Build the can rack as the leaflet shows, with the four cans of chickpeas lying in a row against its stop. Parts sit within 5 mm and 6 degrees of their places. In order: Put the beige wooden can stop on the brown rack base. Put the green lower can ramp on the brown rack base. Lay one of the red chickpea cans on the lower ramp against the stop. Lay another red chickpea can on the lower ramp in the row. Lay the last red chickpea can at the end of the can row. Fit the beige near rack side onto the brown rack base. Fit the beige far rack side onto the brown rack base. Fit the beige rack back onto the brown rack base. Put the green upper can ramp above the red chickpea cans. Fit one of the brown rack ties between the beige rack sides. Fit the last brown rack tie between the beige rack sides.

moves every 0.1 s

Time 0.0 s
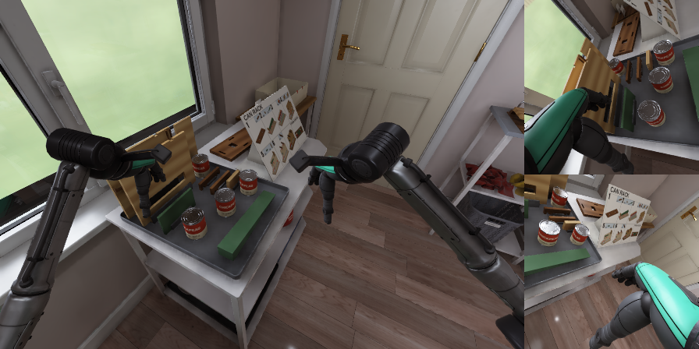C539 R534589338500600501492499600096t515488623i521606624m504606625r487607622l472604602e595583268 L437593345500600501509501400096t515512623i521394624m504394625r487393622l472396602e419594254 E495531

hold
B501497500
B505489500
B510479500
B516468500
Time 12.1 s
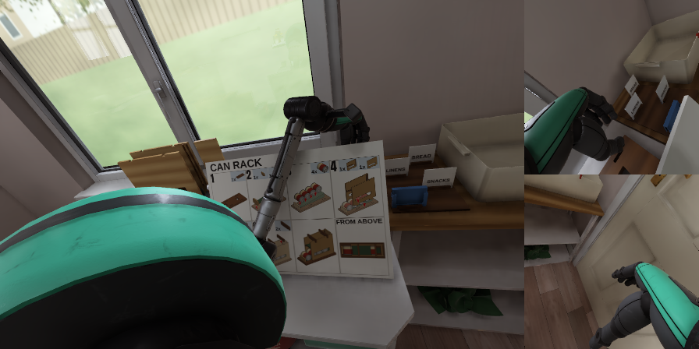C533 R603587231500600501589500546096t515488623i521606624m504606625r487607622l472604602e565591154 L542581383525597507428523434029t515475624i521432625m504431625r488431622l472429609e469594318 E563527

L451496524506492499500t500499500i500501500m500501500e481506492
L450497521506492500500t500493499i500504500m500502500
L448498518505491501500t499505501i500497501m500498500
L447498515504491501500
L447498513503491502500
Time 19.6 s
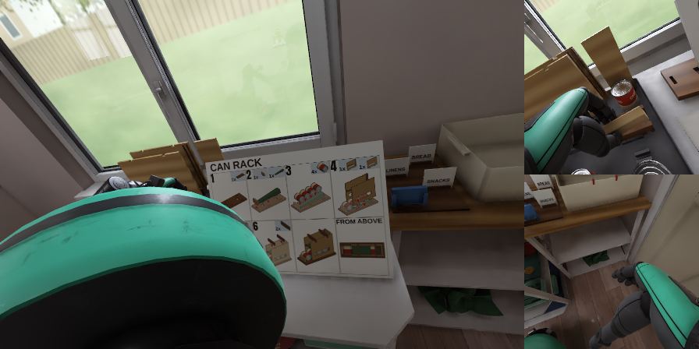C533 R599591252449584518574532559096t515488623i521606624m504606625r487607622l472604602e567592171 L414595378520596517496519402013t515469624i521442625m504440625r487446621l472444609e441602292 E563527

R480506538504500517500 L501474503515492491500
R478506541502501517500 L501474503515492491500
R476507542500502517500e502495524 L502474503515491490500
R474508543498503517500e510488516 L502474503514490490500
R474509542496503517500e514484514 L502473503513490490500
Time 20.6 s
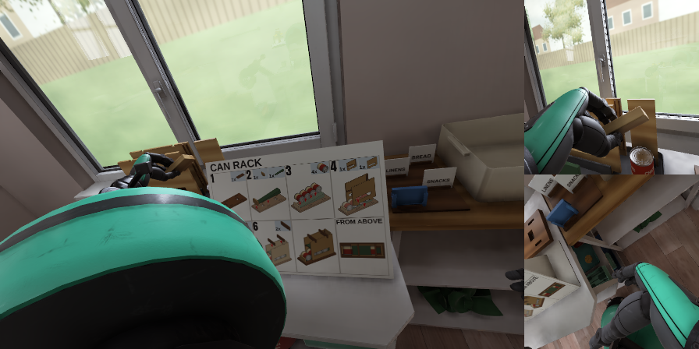C533 R572598295410539518543578546096t515488623i521606624m504606625r487607622l472604602e573581196 L417566384533561572544558431013t515469624i521442625m504440625r487446621l472444609e463605298 E563527

R481506527490506514500 L504477504512490489500e530496511
R484504523490506513500 L504478504512490488500
R487502519491505512500e495491520 L504479504512491487500
R491500513493505509500e499490513 L505480505512491487500t499491498i500505499
R494500508495504506500e500493506 L505481505512491487500
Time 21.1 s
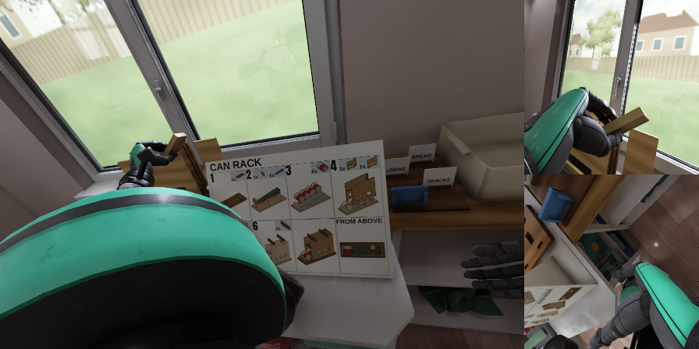C533 R564599305405523522528591529096t515488623i521606624m504606625r487607622l472604602e570577208 L419554387530536588567558454013t514469624i521442625m504440625r487446621l472444609e478602303 E563527

R497499504498502503500e500496503 L506482504512492487500
L506484504512492487500
L506485506512492486500
L507486506512493486500
L507487506512493486500
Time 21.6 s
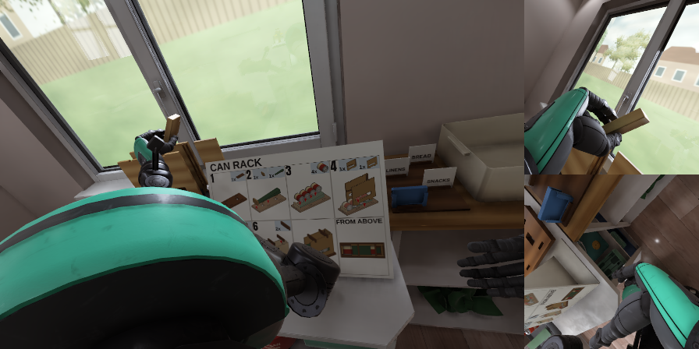C533 R564599306405521523527592528096t515488623i521606624m504606625r487607622l472604602e570576209 L422545390523509597585547476013t514468624i521442625m504440625r487446621l472444609e496595306 E563527

L508488506512493486500
L508489506512493486500
L508490506511493485500
L509491507511494485500t501492498
L509493507511494485500
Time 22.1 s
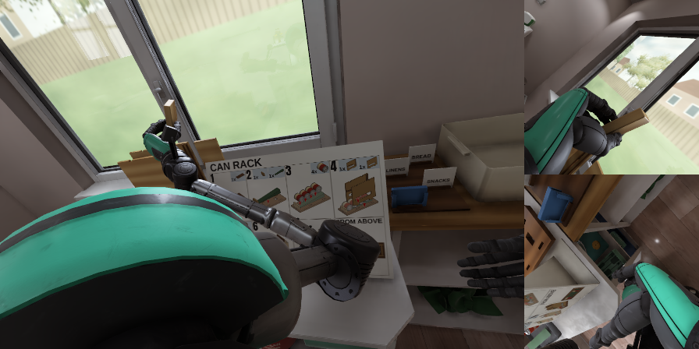C533 R564599306405521523527592528096t515488623i521606624m504606625r487607622l472604602e570576209 L426539393511486598596528493013t514468624i521442625m504440625r487446621l472444609e512584306 E563527

L509494508511493485500
L510494508510493484500
L511495508510494484500
L511496508510494484500
L511497508509494484500
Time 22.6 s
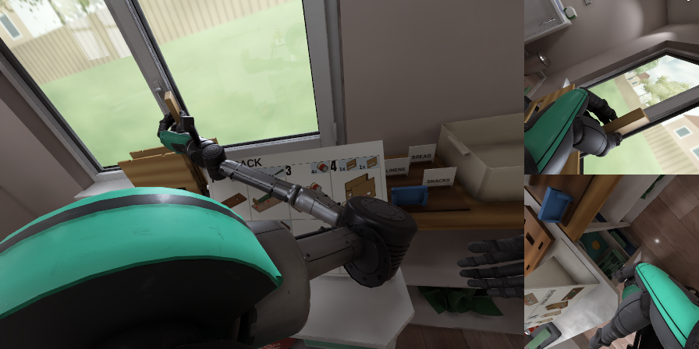C533 R564599306405521523527592528096t515488623i521606624m504606625r487607622l472604602e570576209 L431536397491466594600497509013t514468624i521442625m504440625r487446621l472444609e523572304 E563527

L511497508509493484500
L512499509508493484500
L512500509508493484500
L513500509508494483500
L513501509507494483500
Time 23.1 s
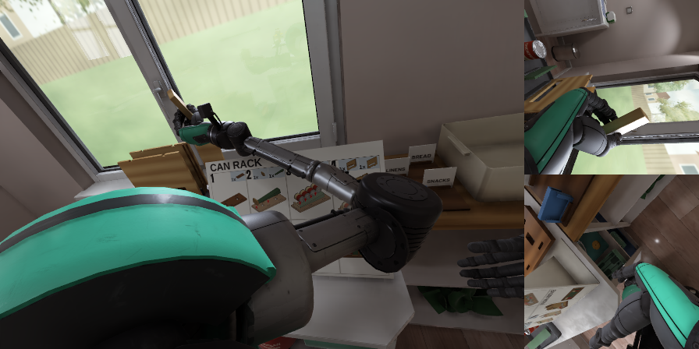C533 R564599306405521523527592528096t515488623i521606624m504606625r487607622l472604602e570576209 L436535401468459585592465518013t514468624i521442625m504440625r487446621l472444609e528563303 E563527

L513502510506494483500t502491497i499506498
L513503510505493483500e502486505
L513503510505493482500e499492506
L513505510504493482500i500507498m500503499e497496508
L513506509503494482500t501490498e496496509
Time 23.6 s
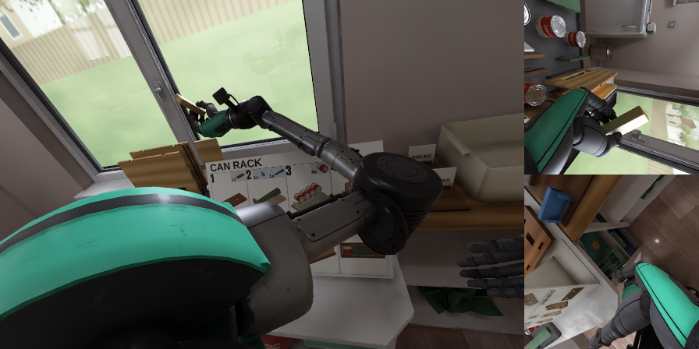C533 R564599306405521523527592528096t515488623i521606624m504606625r487607622l472604602e570576209 L443538406445465576573437524012t515468624i521441626m504440625r487446621l472444609e529556306 E563527

L514507510503494482500t501489497i500508497m500504498e497492510
L514507510502494482500e498483511
L513508509501494481500e498478512
L513508509501494481500m500503499e497476512
L512510509501494481500
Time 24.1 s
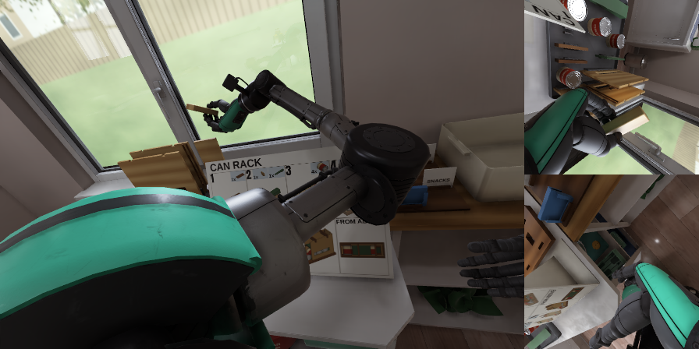C533 R564599306405521523527592528096t515488623i521606624m504606625r487607622l472604602e570576209 L450543411428485568545415529012t515468624i521442625m504440625r487446621l472444609e527548312 E563527

L512511508500494482500
L512511508499494482500
L512512508498494481500
L511513508498494481500
L510514507498494481500
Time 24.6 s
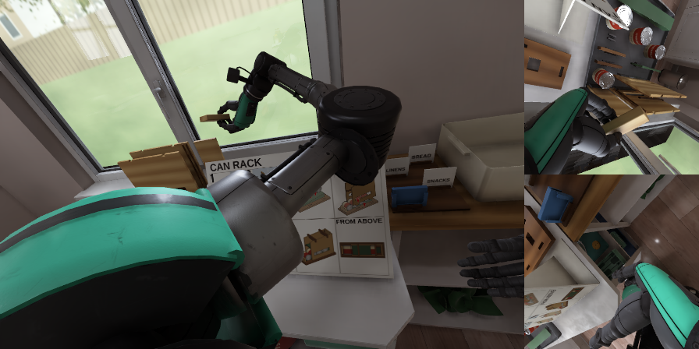C533 R564599306405521523527592528096t515488623i521606624m504606625r487607622l472604602e570576209 L456551415420512559511407534012t515468624i521441625m504440625r487446621l472444609e523536319 E563527

L510515507498494481500
L510515507498494482500
L509516506498494482500
L508517505497493482500
L508517505497493482500
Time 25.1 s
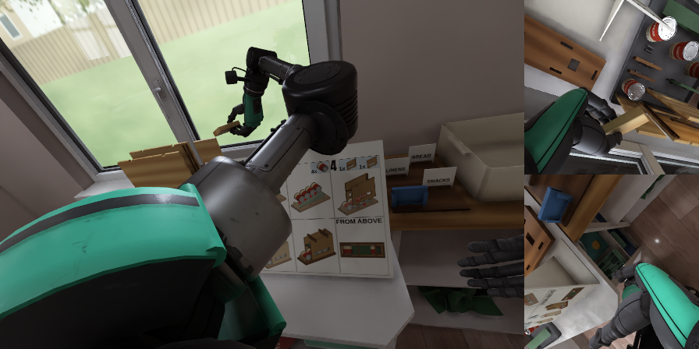C533 R564599306405521523527592528096t515488623i521606624m504606625r487607622l472604602e570576209 L460560417421538549479409537012t515468624i521441625m504440625r487446621l472444609e514528327 E563527

L507519505497493481500
L506520504497493482500
L506521503497493482500
L506522503497492482500t500490497i499509497m501504498r500500501
L505523502496492482500
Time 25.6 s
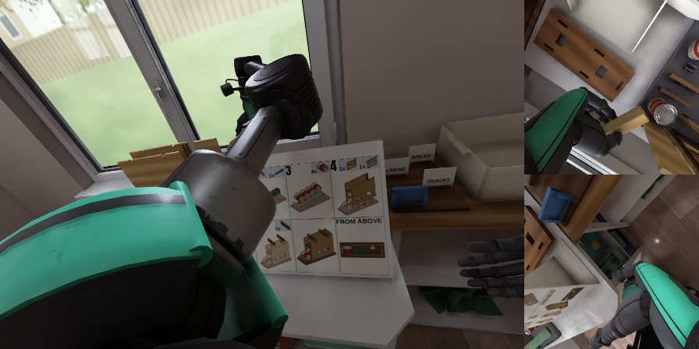C533 R564599306405521523527592528096t515488623i521606624m504606625r487607622l472604602e570576209 L465573419434567534443426536012t515468624i521442625m504440625r487446622l472444609e503524334 E563527

L504523501496493484500
L502515500498495489500
hold
L500499500500500499500
hold
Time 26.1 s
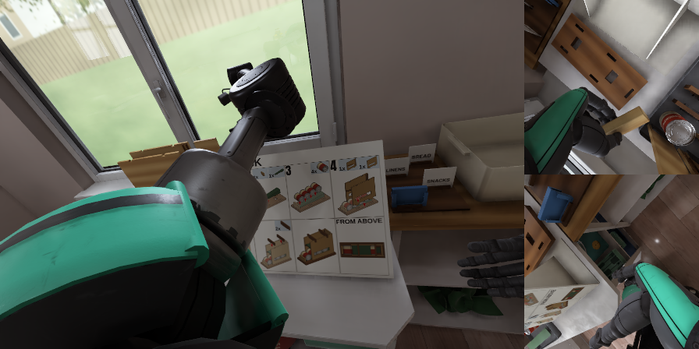C533 R564599306405521523527592528096t515488623i521606624m504606625r487607622l472604602e569576209 L466579419441576528432435534012t515468624i521442625m505440625r487446622l472444609e496525337 E563527

hold
L501512499498497493500
L502524498496493486500
L500532497495492483500
L500534496495492483500
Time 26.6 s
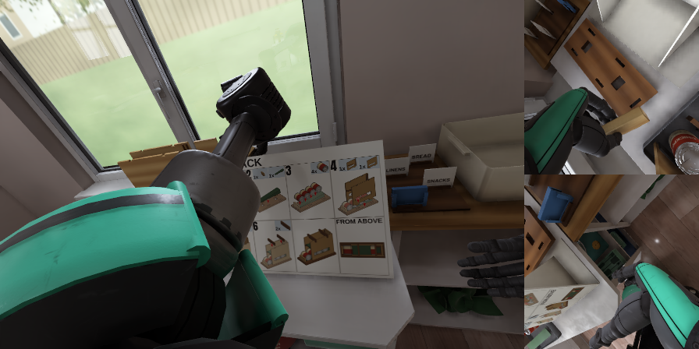C533 R564599306405521523527592528096t515488623i521606624m504606625r487607622l472604602e570576209 L467589418455587519419451531012t515468624i521442625m505440625r487446622l472444609e490527340 E563527

L499537494494493483500
L498539493494494484500
L497536493495496486500
L498531494496497489500
L499522497498498493500
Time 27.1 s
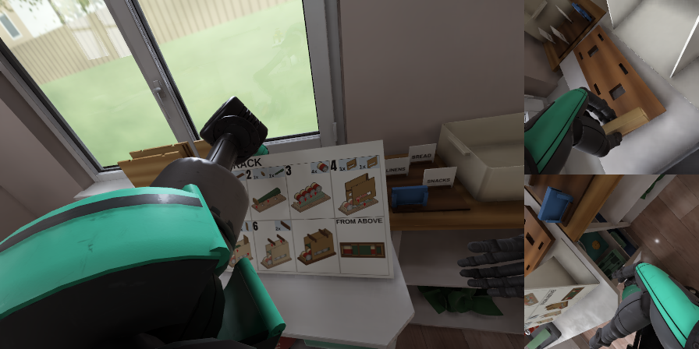C533 R564599306405521523527592528096t515488623i521606624m504606625r487607622l472604602e570576209 L467608414476597507407475527012t515468624i521442625m505440625r487446622l472444609e478536343 E563527

L499514498499499497500
L499506499
hold
hold
Lm500503499
L502500499500499499500
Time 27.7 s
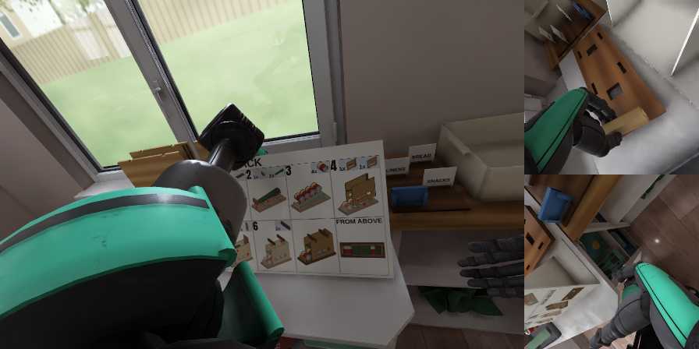C533 R564599306405521523527592528096t515488623i521606624m504606625r487607622l472604602e570576209 L467611414477597507407476526012t515468624i521442625m504440625r487446622l472444609e476539344 E563527

L503501498
L503502498500498498500
L503501498499498498500
L502501498499498499500
L502501498500498499500
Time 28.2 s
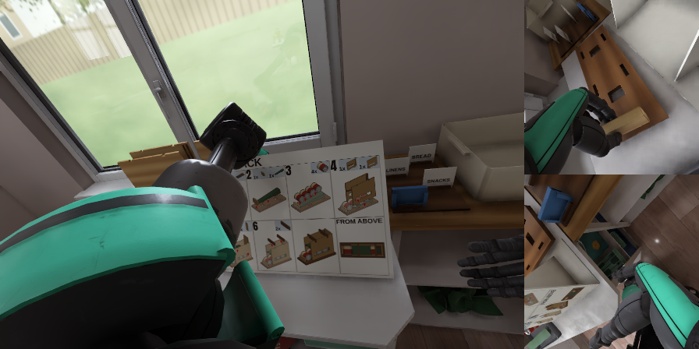C533 R564599306405521523527592528096t515488623i521606624m504606625r487607622l472604602e570576209 L469612413479598505405479523012t514468624i521442625m504440625r487446622l472444609e477538344 E563527

L502501499500498499500
L502501499500498499500
L501503499
L500504499
L500505500
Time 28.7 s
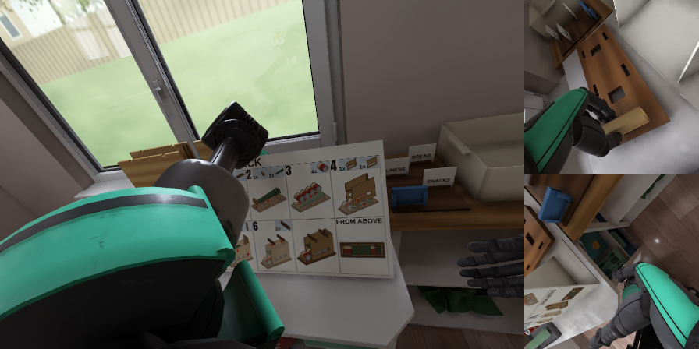C533 R564599306405521523527592528096t515488623i521606624m504606625r487607622l472604602e570576209 L470614413480598505404480521012t514468624i521442625m504440625r487446622l472444609e478538344 E563527

L500505500
L499505500
L499504501
L498505501r501501499
L498506501
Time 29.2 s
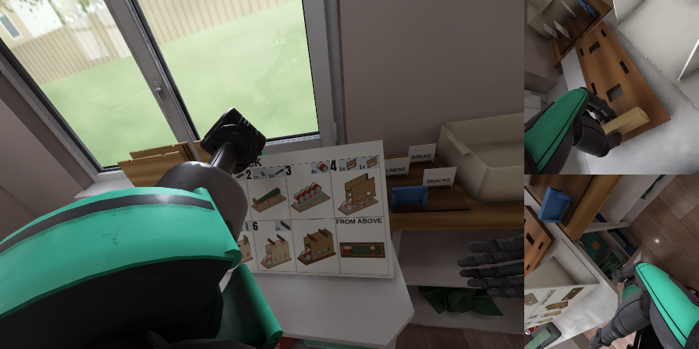C533 R564599306405521523527592528096t515488623i521606624m504606625r487607622l472604602e570576209 L470616413481598505404480521012t514468624i521442625m504440625r488446622l472444609e476541344 E563527

L500499500
hold
L500499499
hold
hold
hold
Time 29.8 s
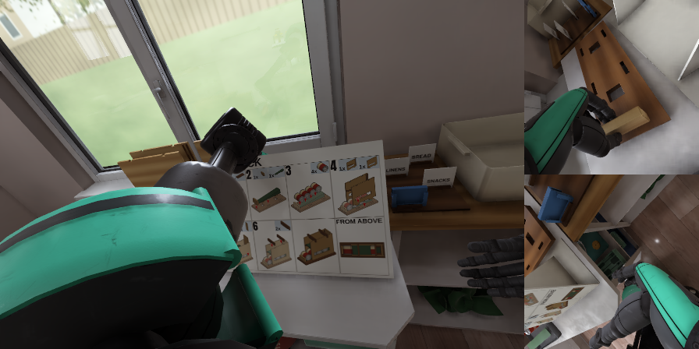C533 R564599306405521523527592528096t515488623i521606624m504606625r487607622l472604602e570576209 L470616413481598505404480521012t514468624i521442625m504441625r488446622l472444609e476540344 E563527

Lt502492498i500506498m499502500
L499500500t502493499m499501500
L497500501
L496500501
L497501501
L498503500
